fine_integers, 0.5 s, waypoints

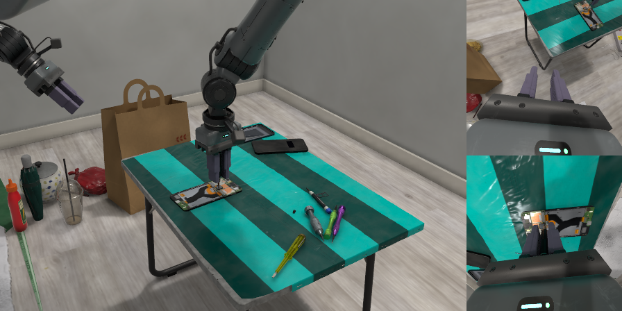R 163 -411 48, 0 0 -100, -72 69 0, 18. L 319 -20 137, 3 -69 -72, -100 -4 0, 29. Base. Camera -843 -553 637, 88 10 -47, 11 -99 0
16331,-41064,4836,-12252,28879,43,1830,31934,-2033,13719,18065,-17439,7318,2902,0,0,0

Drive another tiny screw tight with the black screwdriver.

16126,-41021,4334,-26217,17291,-42,1830,31888,-1898,13709,18069,-17441,7316,2902,-12,-8,0
